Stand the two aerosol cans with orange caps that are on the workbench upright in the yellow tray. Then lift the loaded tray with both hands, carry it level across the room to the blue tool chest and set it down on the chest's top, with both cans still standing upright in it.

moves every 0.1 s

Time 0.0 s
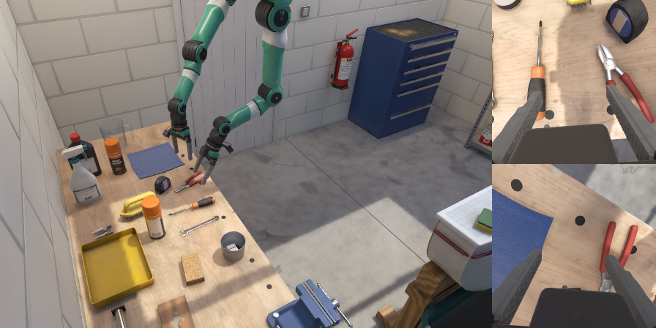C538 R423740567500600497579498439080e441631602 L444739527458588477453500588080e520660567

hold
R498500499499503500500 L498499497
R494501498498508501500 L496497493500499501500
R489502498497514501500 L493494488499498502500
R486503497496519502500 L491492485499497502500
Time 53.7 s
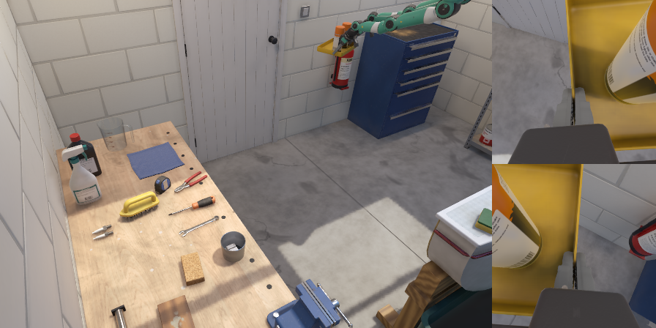C538 R694723903459585533563500578002e767653849 L654723853459585533563500578002e717652786

B500421475
B500420475
B499420474
B499420474
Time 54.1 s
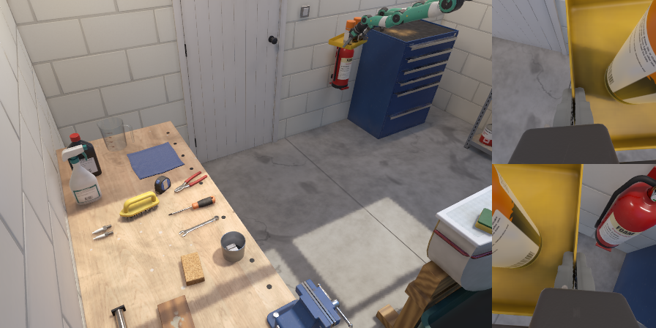C538 R721723932461585536567500574002e793653877 L678722884461585535567500574002e739652818

B500420474
B500421474
B500421474
B499421475
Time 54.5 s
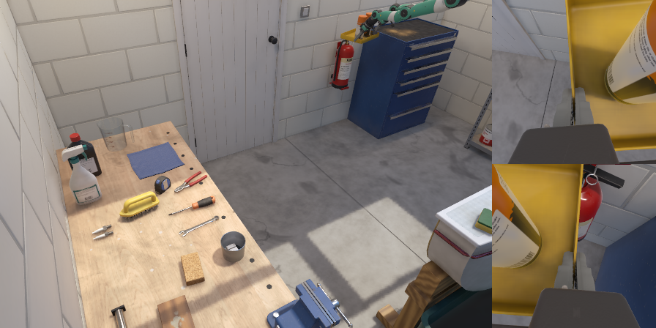C538 R757723966464585539573500568002e821653902 L711723922464585539573500568002e762652847

B500422475
B500424476
B500426476
B500427477
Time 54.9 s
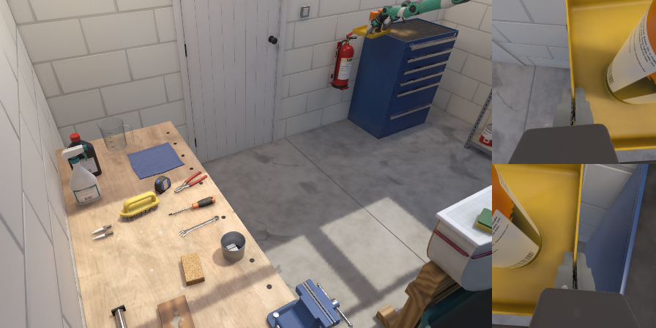C538 R790723993467585541578500563002e850653925 L741723952467585541578500563002e787652874

B500429477
B500431478
B500433478
B500435479
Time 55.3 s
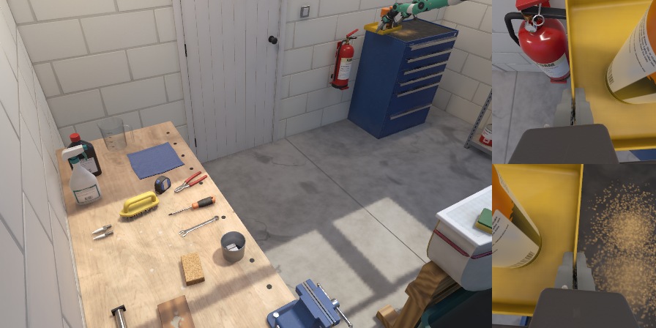C538 R818723999469585543581500558002e877653943 L766723975469585543581500558002e812652897

B500439480
B500442481
B500445482
B500448484
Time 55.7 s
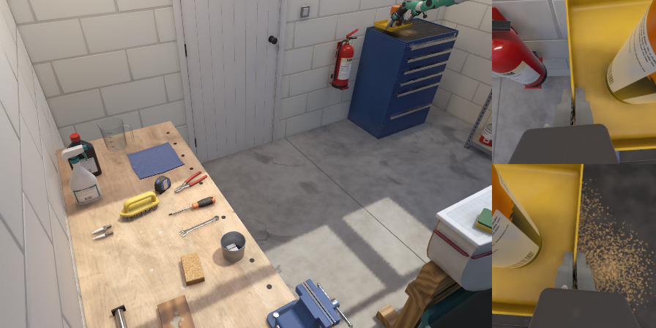C538 R850723999472585545585500553002e902653958 L795723997472585545585500553002e834652915

B500452485
B500455486
B500459487
B501463488
